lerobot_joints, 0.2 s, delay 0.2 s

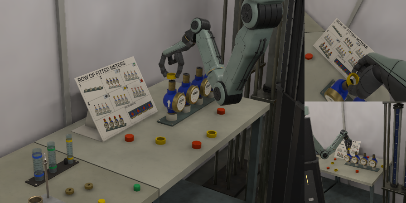R joints 78 22 114 25 -105 -30, 282 -500 237, 0 0 -100, 82 -58 0, 37, tips 20 28 149, 31 84 150, 8 84 150, -14 51 67. Torso joints 736. Base. Camera 753 1593 941, -17 -92 -37, -98 18 0
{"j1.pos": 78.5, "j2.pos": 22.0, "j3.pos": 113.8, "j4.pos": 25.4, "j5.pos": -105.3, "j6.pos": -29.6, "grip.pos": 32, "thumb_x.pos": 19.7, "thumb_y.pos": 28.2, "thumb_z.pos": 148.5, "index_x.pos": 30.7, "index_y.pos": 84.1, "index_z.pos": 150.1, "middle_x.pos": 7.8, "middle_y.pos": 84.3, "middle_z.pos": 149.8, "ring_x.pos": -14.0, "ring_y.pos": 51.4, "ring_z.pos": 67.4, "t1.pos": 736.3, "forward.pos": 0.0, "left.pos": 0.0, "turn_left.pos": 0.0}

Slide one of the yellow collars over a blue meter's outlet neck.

{"j1.pos": 79.0, "j2.pos": 21.5, "j3.pos": 113.0, "j4.pos": 25.3, "j5.pos": -104.4, "j6.pos": -30.6, "grip.pos": 19, "thumb_x.pos": 20.6, "thumb_y.pos": 38.1, "thumb_z.pos": 146.7, "index_x.pos": 29.9, "index_y.pos": 78.8, "index_z.pos": 149.0, "middle_x.pos": 7.8, "middle_y.pos": 80.2, "middle_z.pos": 148.7, "ring_x.pos": -13.9, "ring_y.pos": 50.9, "ring_z.pos": 67.8, "t1.pos": 736.4, "forward.pos": 0.0, "left.pos": 0.0, "turn_left.pos": 0.0}
